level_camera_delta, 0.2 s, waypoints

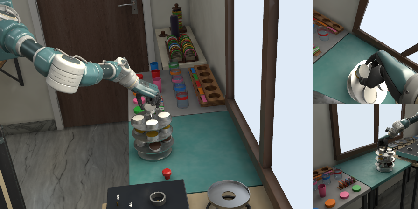R -92 755 1469, -2 98 19, 100 0 7, 29, tips 14 16 124, 15 75 125, 6 45 63, -10 42 56, -22 42 51. Base. Camera 1745, -4 46 89, 100 9 0

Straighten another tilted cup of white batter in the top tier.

R500495502488500499485t502513498i501488498m500500500r500500500l501499501 B500500500
